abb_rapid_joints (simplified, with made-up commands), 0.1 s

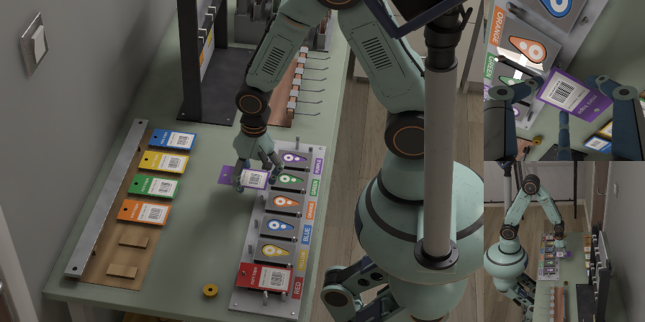R joints 1 15 135 2 21 -4, 316 -5 867, 0 1 -100, 100 1 0, 74, tips 0 -45 147, 40 22 147, -40 22 147. Torso joints 255. Base. Camera 87 1254 2121, 15 -71 -68, -98 -20 0
MoveAbsJ [1.2,14.6,135.1,1.9,21.2,-3.6], v10, fine, tool0;
g_MoveTo 74.4;
Set_thumb [0.0,-44.8,146.6];
Set_index [39.7,22.4,146.7];
Set_middle [-39.6,22.1,146.8];
Set_torso [254.7];
Set_base [0.0,0.0,0.0];

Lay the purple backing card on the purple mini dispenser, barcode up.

MoveAbsJ [9.2,12.5,140.0,4.7,18.9,-14.2], v400, fine, tool0;
g_MoveTo 72.2;
Set_thumb [0.0,-44.7,146.6];
Set_index [38.1,21.9,146.7];
Set_middle [-38.0,21.7,146.8];
Set_base [0.1,0.0,0.0];
